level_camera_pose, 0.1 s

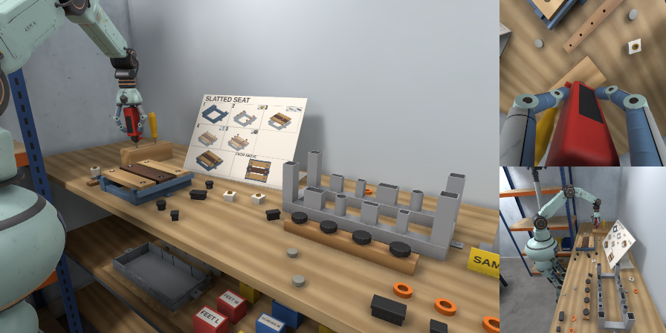R -452 207 1156, 0 100 -1, -94 0 35, 45, tips 0 -31 146, 26 15 146, -27 15 146. Base. Camera 354, 0 30 95, 100 2 0
R387552539500600499406500535045t500500500i500500500m500500500 B500500500

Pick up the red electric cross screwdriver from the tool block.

R387552539500600499406500535028t500528487i466481479m533482480
